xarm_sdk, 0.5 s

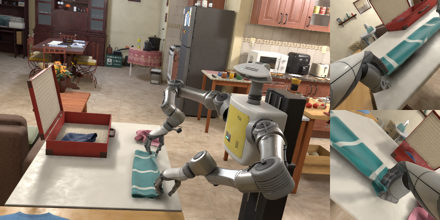R 464 -239 31, 2 -5 -100, 100 3 1, 23, tips 15 31 134, 25 70 135, 7 70 135, -11 71 131. L 489 182 38, 10 -15 -98, -92 37 -15, 25, tips 15 -32 134, 25 -73 135, 6 -73 135, -11 -70 131. Base. Camera 830 1331 762, -24 -93 -29, -97 21 11
right.set_servo_cartesian([464.4, -239.4, 31.5, 179.2, 3.0, 91.7])
right.set_gripper_position(185)
right.move_thumb(15.4, 31.4, 134.1)
right.move_index(25.0, 70.2, 135.1)
right.move_middle(6.6, 70.0, 135.1)
right.move_ring(-11.0, 70.5, 131.0)
left.set_servo_cartesian([489.2, 181.9, 38.4, -171.2, -5.7, -112.9])
left.set_gripper_position(203)
left.move_thumb(15.5, -32.0, 134.4)
left.move_index(24.7, -72.7, 135.0)
left.move_middle(6.3, -73.0, 135.4)
left.move_ring(-11.2, -70.1, 131.2)
base.move(0.0, 0.0, 0.0)

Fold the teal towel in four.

right.set_servo_cartesian([440.3, -236.6, 30.6, 186.8, 3.1, 92.2])
right.set_gripper_position(242)
right.move_thumb(15.3, 28.4, 134.1)
right.move_index(25.1, 74.3, 135.1)
right.move_middle(6.7, 72.9, 135.1)
right.move_ring(-11.0, 73.4, 131.0)
left.set_servo_cartesian([490.2, 197.6, 61.3, -174.7, -5.4, -119.2])
left.set_gripper_position(313)
left.move_thumb(14.3, -24.9, 134.4)
left.move_index(24.9, -79.4, 135.1)
left.move_middle(6.7, -80.5, 135.2)
left.move_ring(-11.3, -77.2, 131.3)
